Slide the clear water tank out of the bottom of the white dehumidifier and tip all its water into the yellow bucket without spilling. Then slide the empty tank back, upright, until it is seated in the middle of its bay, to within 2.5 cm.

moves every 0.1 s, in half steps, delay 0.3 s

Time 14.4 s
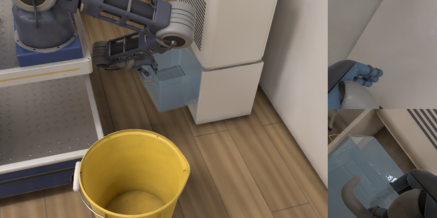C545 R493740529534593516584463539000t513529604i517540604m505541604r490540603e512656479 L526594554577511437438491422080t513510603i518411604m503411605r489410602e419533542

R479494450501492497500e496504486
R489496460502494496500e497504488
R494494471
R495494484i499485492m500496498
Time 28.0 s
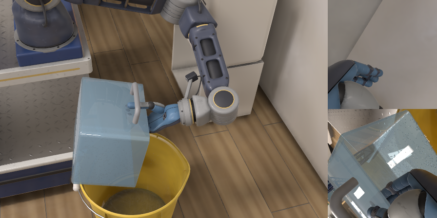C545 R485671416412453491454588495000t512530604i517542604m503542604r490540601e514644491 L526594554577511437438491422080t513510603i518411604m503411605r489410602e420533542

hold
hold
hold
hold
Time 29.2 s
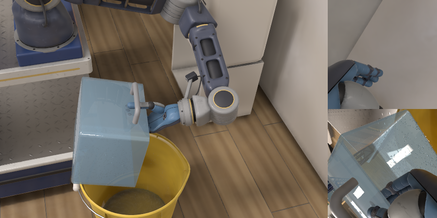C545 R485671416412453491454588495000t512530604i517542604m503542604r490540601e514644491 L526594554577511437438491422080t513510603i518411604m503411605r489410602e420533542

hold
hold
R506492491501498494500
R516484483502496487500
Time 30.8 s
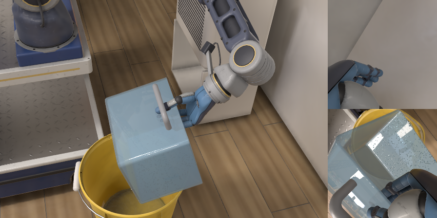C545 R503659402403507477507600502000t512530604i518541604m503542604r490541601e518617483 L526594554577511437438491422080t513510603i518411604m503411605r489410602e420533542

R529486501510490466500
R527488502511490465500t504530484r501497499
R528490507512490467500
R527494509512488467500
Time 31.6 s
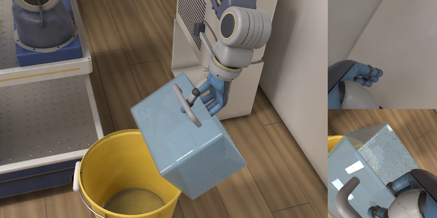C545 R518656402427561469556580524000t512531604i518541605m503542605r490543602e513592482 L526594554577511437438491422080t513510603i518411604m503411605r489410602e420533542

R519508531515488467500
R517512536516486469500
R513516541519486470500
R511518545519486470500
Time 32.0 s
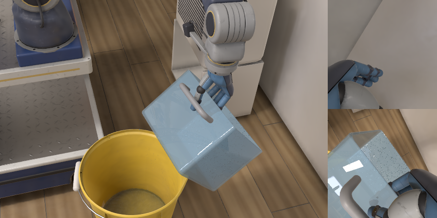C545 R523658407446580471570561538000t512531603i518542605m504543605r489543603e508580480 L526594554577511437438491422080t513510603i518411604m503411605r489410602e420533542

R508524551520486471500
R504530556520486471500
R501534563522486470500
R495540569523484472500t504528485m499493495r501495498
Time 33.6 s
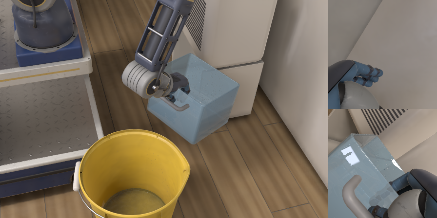C545 R512705462514598515567479571000t512531603i518542605m502542605r489542603e513592466 L526594554577511437438491422080t513510603i518411604m503411605r489410602e420533542

R444564565506508494500
R443562568504510495500
R444556574505512497500
R448550579503514498500
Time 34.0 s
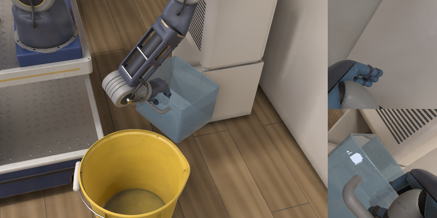C545 R501721475520596520568472567000t512531604i518542605m502542605r489543603e518614464 L526594554577511437438491422080t513510603i518411604m503411605r489410602e419533542

R455542587502516496500
R459534591502516496500
R469524583502516499500
R477516570502514499500
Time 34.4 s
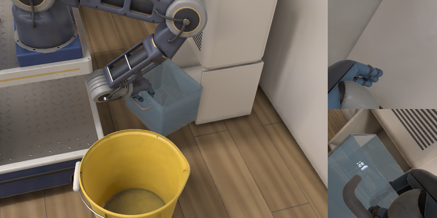C545 R489733492523595519574470560000t512531604i518541605m502542605r489542603e517637466 L526594554577511437438491422080t513510603i518411604m503411605r489410602e419533542

R484510554502510499500t505528486m502493496r502494497
R488504538502506499500
R494500520
R499498506501502497500
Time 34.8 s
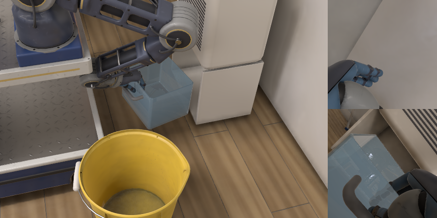C545 R483739508526595517580469551000t512531604i518541605m502542605r489543603e514652472 L526594554577511437438491422080t513510603i518411604m503411605r489410602e419533542

hold
R500496500502500496500
hold
hold
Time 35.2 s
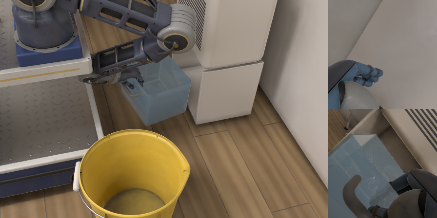C545 R482740512526595516582469549000t512531604i518541605m505542605r490542603e513655474 L526594554577511437438491422080t513510603i518411604m503411605r489410602e419533542

hold
hold
hold
hold
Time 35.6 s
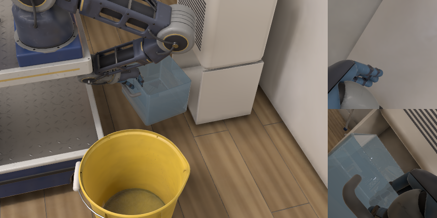C545 R482740512527595516581468549000t513531604i518541605m505542605r490542603e513656474 L526594554577511437438491422080t513510603i518411604m503411605r489410602e419533542

hold
hold
hold
R501498513501500497500
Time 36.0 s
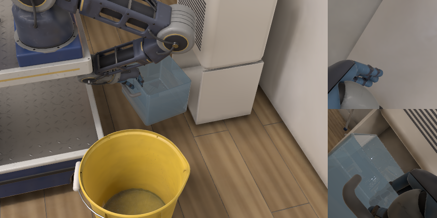C545 R482740512527595516581469549000t513531604i518541605m505542605r490542603e513656474 L526594554577511437438491422080t513510603i518411604m503411605r489410602e419533542

R503500528500502496500
R507502545500504496500
R515504559499506494500
R534510566499510494500
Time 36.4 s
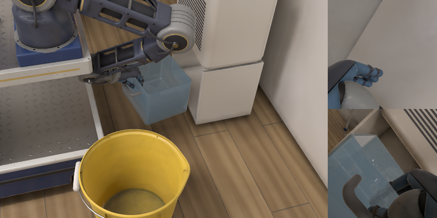C545 R482740513527595516581468549000t513531604i518541605m505542605r490542603e512656475 L526594554577511437438491422080t513510603i518411604m503411605r489410602e419533542

R554514565500514496500
R571516558501514497500
R577516549501514497500
R577514542501512497500
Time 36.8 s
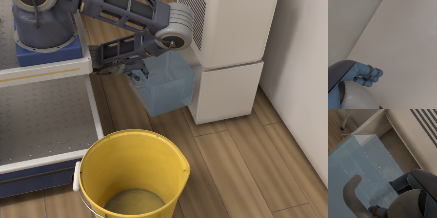C545 R488743527531594513583467544000t513531604i518541605m505542605r490542603e511658480 L526594554577511437438491422080t513510603i518411604m503411605r489410602e419533542

R576512536502512499500
R571512532502510499500e501496502
R566512527501508497500
R561510523501506497500
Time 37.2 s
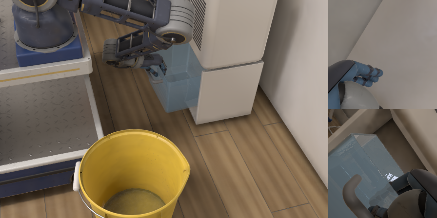C545 R505747537533594509587466536000t513531604i518541605m505542605r490542603e512656483 L526594554577511437438491422080t513510603i518411604m503411605r489410602e419533542

R556506519501506497500
R550504516t506528486i497480488m499492495
R543502513
R538500512502500499500
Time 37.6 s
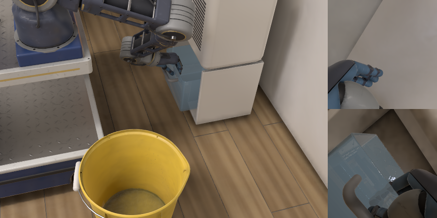C545 R519750543533594507589466530000t513531604i518541605m505542605r490542603e512655485 L526594554577511437438491422080t513510603i518411604m503411605r489410602e420533542

R534498510t505528486m502494497e501500497
R529498508
R525498506
R515498505
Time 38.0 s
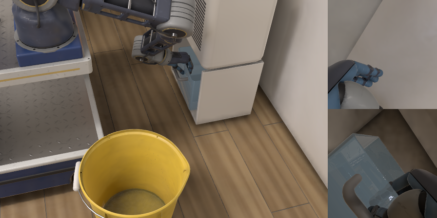C545 R528751546533594507590466529000t513530604i518541605m502541604r490541602e512654486 L526594554577511437438491422080t513510603i518411604m503411605r489410602e420533542

R506496501
R500496500
hold
hold
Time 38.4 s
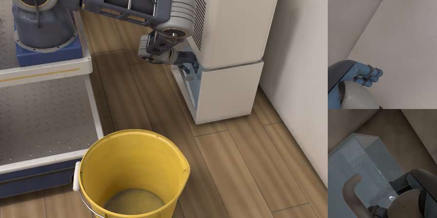C545 R532752547533594507590466529000t513531604i518542605m503541605r490541602e512653486 L526594554577511437438491422080t513510603i518411604m503411605r489410602e419533542

Ri498479487m501493496r500497498
hold
hold
R503498501501500506500t502516494i499488494m500496498r500498499
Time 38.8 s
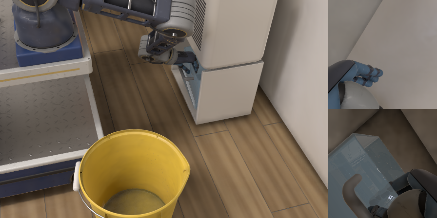C545 R533752547533594508590466529000t513531604i518542605m503541605r490541602e512653486 L526594554577511437438491422080t513510603i518411604m503411605r489410602e419533542

R503498501503502512500t500501500i500499500m499500500r501500500
R503494501502504511500t500498500i500502500m500502500r500502500
R502490499500504507500t501499500i500500499m500501500r500501500
R500484500500504500500t501498499i500502499m500502499r500502500
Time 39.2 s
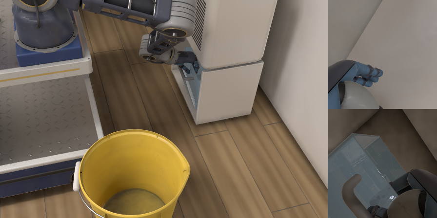C545 R533752547530595508591469529000t513530604i517542605m504542605r489542602e513653486 L526594554577511437438491422080t513510603i518411604m503411605r489410602e419533542

R497478499501504494500t500500499i500501500m500501500
R496474500504506483500t500492500i500511501m500511500r501510500
R494474499506508475500t500493501m500511501r500509500
R492478498507504472500t500494501i500511501m500511501r500512500e491524508
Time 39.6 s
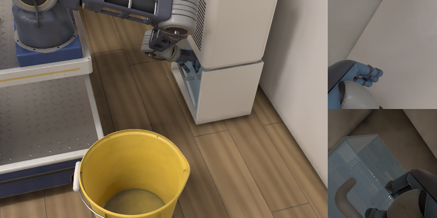C545 R533750547526596508593473526004t513527604i517543604m503543605r490543602e514650485 L526594554577511437438491422080t513510603i518411604m503411605r489410602e420533542

R492478498507502470500i500507500m500507500r499509500e490526506
R489476497506500471500t500498500i500506500m500505500r499507500
R478476495504500476500t500497500i500505500m500505500r500505500
R459470490503506486500t499497500i500504500m500504500r500504500
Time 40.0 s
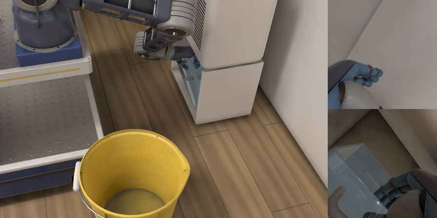C545 R532744547544589510587455521022t513521604i518555606m503556605r490555602e513653486 L526594554577511437438491422080t513510603i518411604m503411605r489410602e420533542

R439462485501510494500t499495500i500504500m500505500r500504500
R427454488501514494500i500504500r500504500
R428452493500514493500t500497500
R454470498500508496500r500501500e494494539
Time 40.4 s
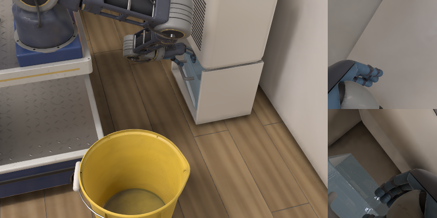C545 R526738545556582512580443517031t513518604i518561605m503561605r490562602e511656488 L526594554577511437438491422080t513510603i518411604m503411605r489410602e420533542

R484488500e499466559
Re496454573
Re491454573
Re486456572
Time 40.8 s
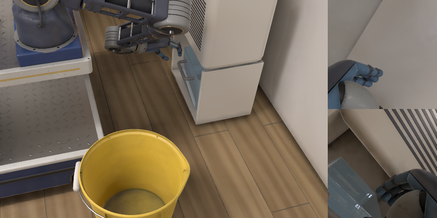C545 R514731544559580508579440511037t512514604i518565605m503564605r490565602e510656493 L526594554577511437438491422080t513510603i518411604m503411605r489410602e420533542

Re479458574
R500498500e473460575
Re468464574
Re460466576
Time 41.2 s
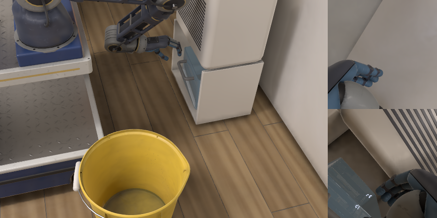C545 R514731544560580508579440511038t512514604i518565605m503564605r489565602e508646508 L526594554577511437438491422080t513510603i518411604m503411605r489410602e420533542

Re454468575
Re450472571
Re444474569
R500498500e439482565
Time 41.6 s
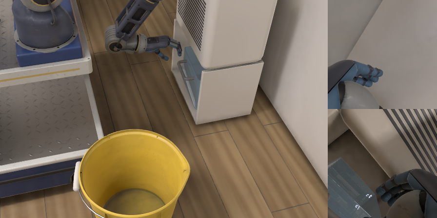C545 R514731544560580508579440511038t512514604i518565605m503564605r489565602e502638524 L526594554577511437438491422080t513510603i518411604m503411605r489410602e420533542

Re432484565
Re427490561
Re424496556
Re421500551
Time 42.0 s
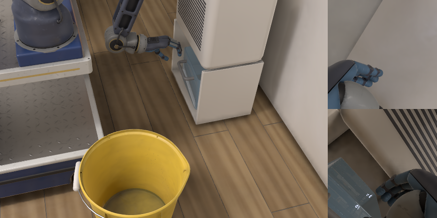C545 R514731544559580508579440511038t512514604i518565605m503564605r489565602e490632539 L526594554577511437438491422080t513510603i518411604m503411605r489410602e420533542

Re416506547
R489490502501504497500t500492500i500508500m500508500r500508500e417502541
R460468503499508491500t500480500i500519500m500519500r500515500e428490532
R437450504499512487500t500477499i500520500m500522501r500522500
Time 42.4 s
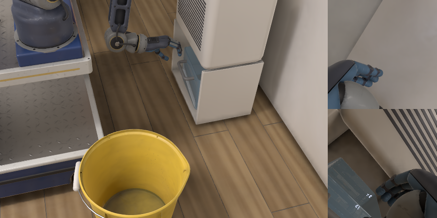C545 R514731544559580508579440511038t512514604i518565605m503564605r489565602e473631552 L526594554577511437438491422080t513510603i518411604m503411605r489410602e420533542

R437452504502512487500m500517499r500517500
R448460504502510487500i500507498m500509499
R462470502499508491500r500504499
R474478504500506496500m500501500
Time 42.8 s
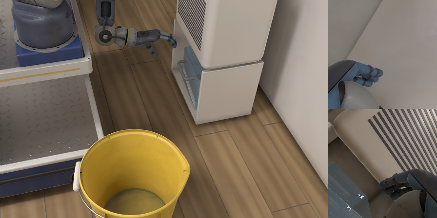C545 R505723544565576504576435506078t512494604i518584606m503584606r489584603e458628559 L526594554577511437438491422080t513510603i518411604m503411605r489410602e420533542

R487490501501502497500
hold
hold
hold
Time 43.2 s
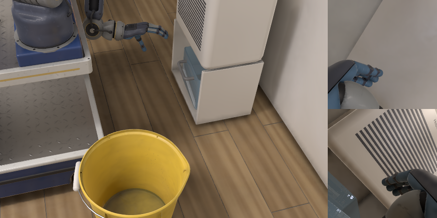C545 R498718545569572501572431501081t512490603i518589604m503590605r489590602e452624561 L526594554577511437438491422080t513510603i518411604m503411605r489410602e420533542

R500498500
hold
hold
R500498500
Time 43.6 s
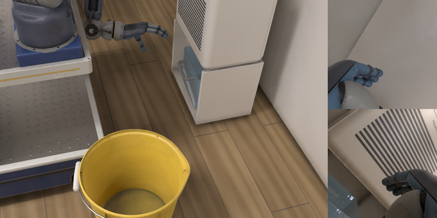C545 R498718545569572502572431502081t512490603i518589604m503590605r489590602e451625561 L526594554577511437438491422080t513510603i518411604m503411605r489410602e420533542

hold
hold
hold
hold
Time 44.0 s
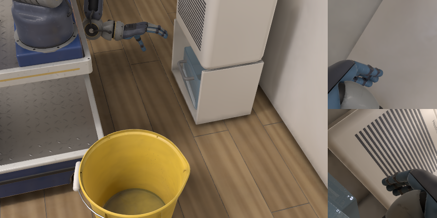C545 R498718545569572502572431502081t512490603i518589604m503590605r489590602e452624561 L526594554577511437438491422080t513510603i518411604m503411605r489410602e420533542

hold
hold
hold
hold
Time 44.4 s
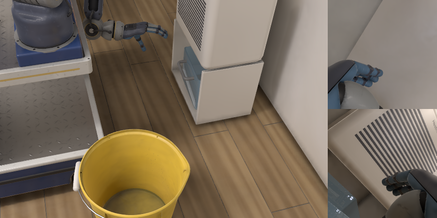C545 R498718545569572502572431502081t512490603i518589604m503590605r489590602e452624561 L526594554577511437438491422080t513510603i518411604m503411605r489410602e420533542

hold
hold
hold
hold
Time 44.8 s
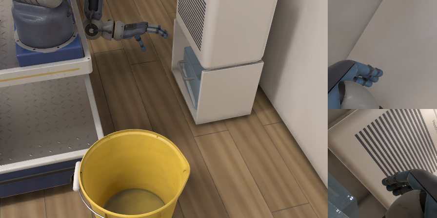C545 R498718545569572502572431502081t512490603i518589604m503590605r489590602e452624561 L526594554577511437438491422080t513510603i518411604m503411605r489410602e420533542

done
